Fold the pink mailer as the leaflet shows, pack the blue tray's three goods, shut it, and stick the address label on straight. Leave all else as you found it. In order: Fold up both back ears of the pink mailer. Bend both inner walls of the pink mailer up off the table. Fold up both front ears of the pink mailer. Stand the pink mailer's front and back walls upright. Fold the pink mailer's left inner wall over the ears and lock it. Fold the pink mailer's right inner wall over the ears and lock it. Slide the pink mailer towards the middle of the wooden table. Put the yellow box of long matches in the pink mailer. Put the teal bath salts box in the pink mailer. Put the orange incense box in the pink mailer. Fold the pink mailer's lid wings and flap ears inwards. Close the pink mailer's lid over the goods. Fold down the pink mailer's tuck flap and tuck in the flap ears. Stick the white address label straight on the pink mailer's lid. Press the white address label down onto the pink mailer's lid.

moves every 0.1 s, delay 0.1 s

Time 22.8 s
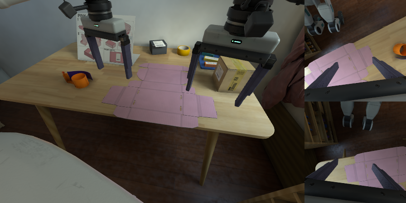C545 R544564318499600500413499550128e586509257 L465565355500600500413500550128e403509315 E529545

hold
B502500505
B506500516
B512500532
R499500501 L499501500 B518501547
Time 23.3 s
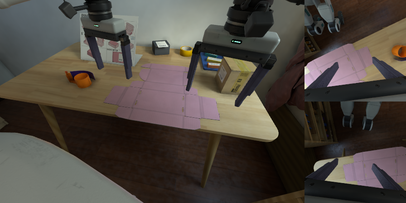C545 R544564318499600500413499550128e586509255 L465565355500600500413500550128e403509316 E529545

B523501558
L499500501 B525501565
L499500500 B526502569
R499500500 B526502568
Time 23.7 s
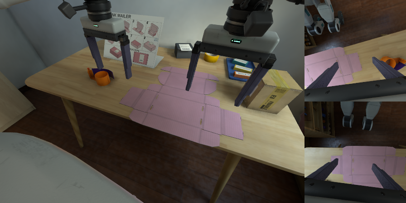C545 R544564319499600500413499550128e586509253 L465565355500600500413500550128e404510316 E529545

B524502563
B521501555
B516501544
R501500500 L501499500 B511500529
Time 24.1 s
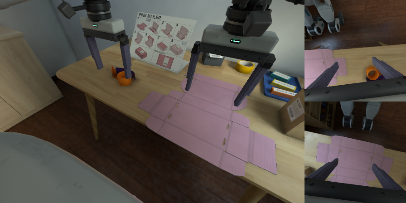C545 R544564319499600500413500550128e585509254 L464566355500600500413500550128e403510315 E529545

R501500499 B505500513
R502500499 L502499500
hold
hold
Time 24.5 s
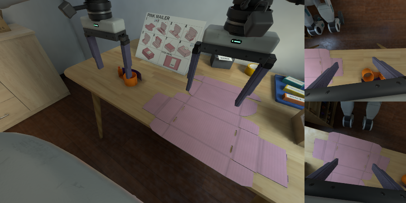C545 R544564318499600500413500550128e585509257 L465565355500600500413500550128e402509315 E529545

hold
E499500
E485503
E458508
E427513
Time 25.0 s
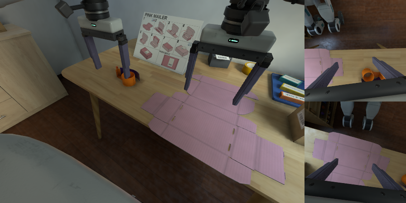C546 R541564320499600500412499547128e585509260 L461565354500600500412500547128e400509312 E527545

E407517
E407517
E430513
hold
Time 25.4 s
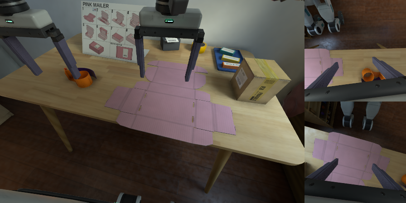C549 R505562330499600500401499512128e568507290 L418564333500600500401500512128e377508271 E505549

hold
hold
hold
hold
hold
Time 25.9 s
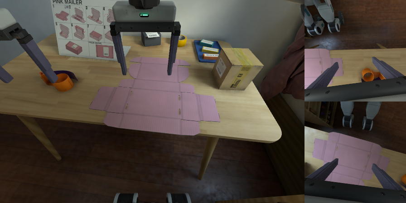C550 R496562331499600500400499503128e562507296 L409563325500600500400500502128e374508260 E500550

hold
R489498496498502505500
R475496490495504512500
R459490483491508520500
R446480478486512527500
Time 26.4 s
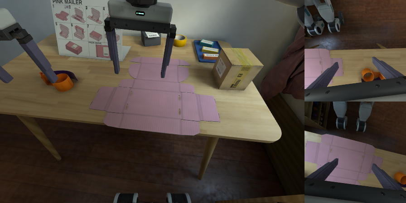C550 R488561328487599495401487507128e562508297 L409563325500600500400500502128e374508260 E500550

R439466475481515532500
R437452475477517534500
R443438479473518534500e508517504
R452428485470518533500
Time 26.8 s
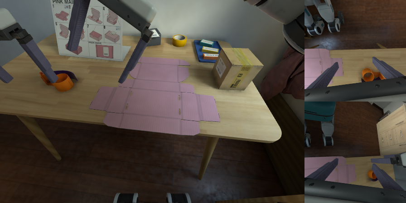C550 R462544318440577477422451539128e564516299 L409563325500600500400500502128e374508260 E500550

R465420494468518532500
R476415501465517530500
R488414511463515528500
R497415519462513527500
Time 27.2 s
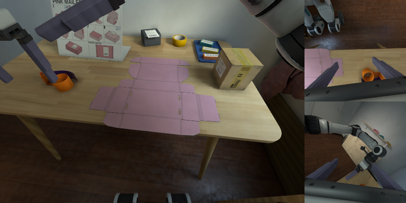C550 R448508317408527472462453580128e568523300 L409564325500600500400500502128e373508260 E500550

R508419528460512526500
R517424535459511525500e510511500 L501499501
R525432542459509524500 L507496505
R531441547458507523500 L515492511501499501500
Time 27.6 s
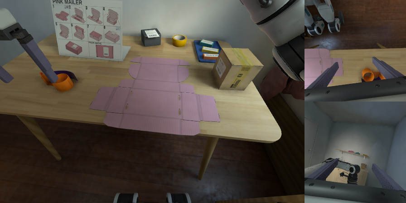C550 R453474330403477488488499599128e570529301 L409563325500600500400500502128e374508260 E500550

R536452552457505522500 L528487519502499502500
R539462555458504521500 L542484524502499502460
R539474556458503520500 L557485525502500500460e537479531
R539485556458502519500 L568488522501501498460e542481532
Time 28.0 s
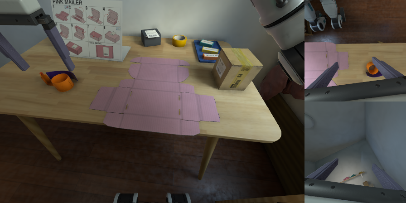C550 R470455352416449520485556582128e574531300 L424557334498600502400498501128e382501269 E500550

R537496554459501519500 L570491516500501495500e540487529
R535506552459501518460 L564495510499500494460e535493524
R531518549459501517460 L548498505499500494468e525497516
R529526545460501517460 L532499501499501496500
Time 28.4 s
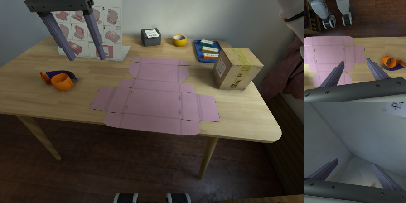C550 R486455375432450554464586536128e581527298 L453554339504600501400504502073e400495281 E500550

R525535540460501516500 L516499500499501497500
R523541535460502515500
R520548527460503513460
R518553520461503512479
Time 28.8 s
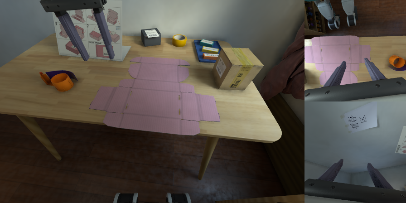C550 R498471392444474579442580484081e587520295 L460554339507600499400507503070e405495284 E500550

R517557513461504512500
R516561506461505511500
R516563497461507509500
R516562489462508507500 L500500500
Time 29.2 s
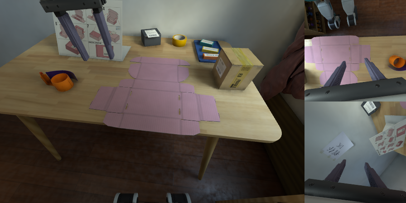C550 R506500396452519586425542449070e591514291 L459554339507600500400507503070e405495284 E500550

R517562481463509506500
R520562475463511504500
R524559468463513502500e502496498
R526555462464514500500e502494497
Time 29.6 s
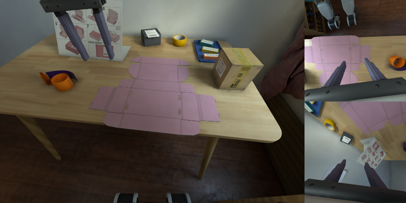C550 R513524387460555573415509447070e592515291 L459554339507600500400507503070e405495284 E500550

R529550455465515499500e503495497
R531544449465516497500e503496497
R534537445466517495500e502494497
R536531442467517493500
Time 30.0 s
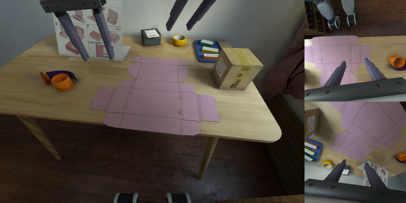C550 R526545366475587543405487470070e594513289 L459554339507600500400507503070e405495284 E500550

R534522444470515492500
R531514450475513492500
R524507462481510493500
R516503475487507495500
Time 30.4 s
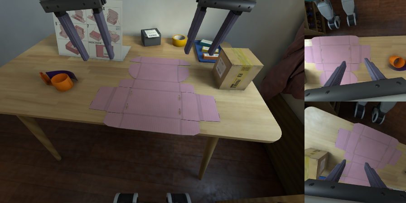C550 R539553342490599508401490497070e597512287 L459554339507600500400507503070e405495284 E500550

R507501489494504497500
hold
R500500500
hold
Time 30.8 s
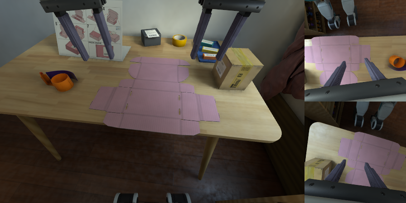C550 R542554337493600500400493503070e597512287 L459554339507600500400507503070e405495284 E500550

R500502501 L500503501
R500514506500501500500 L502514509
R501528512500502500500e501509503 L504528517500502500500
R502542518500503500500 L506540526500503500500
R503549521500503500500 L507548530500503500500
